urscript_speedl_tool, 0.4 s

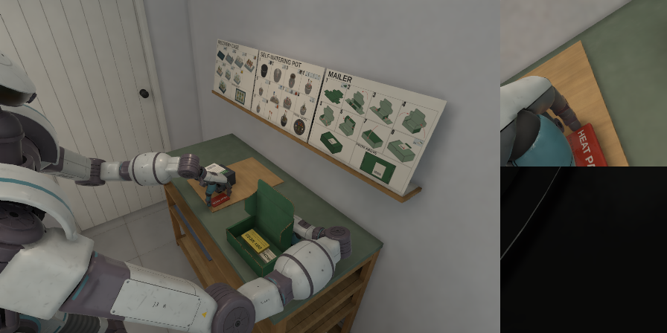R 100 820 757, -51 80 32, -50 -58 64, 24, tips 21 28 153, 22 89 154, 9 55 93. L -153 839 1008, 1 100 0, -77 1 -64, 62, tips 21 -1 153, 20 -113 154, 9 -54 83. Base. Camera 866, 0 55 84, 100 1 0

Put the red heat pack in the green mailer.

speedl(in_tool([0.000, 0.000, 0.000, 0.00, 0.00, 0.00]), a=5) # right
rq_move(205) # right
set_thumb([0.000, 0.000, 0.000]) # right
set_index([0.000, 0.000, 0.000]) # right
set_middle([0.000, 0.000, 0.000]) # right
speedl(in_tool([0.000, 0.001, -0.056, 0.00, 0.00, 0.00]), a=5) # left
rq_move(157) # left
set_thumb([0.000, 0.000, 0.000]) # left
set_index([0.000, 0.000, 0.000]) # left
set_middle([0.000, -0.002, -0.006]) # left
set_base([0.000, 0.000, 0.000])
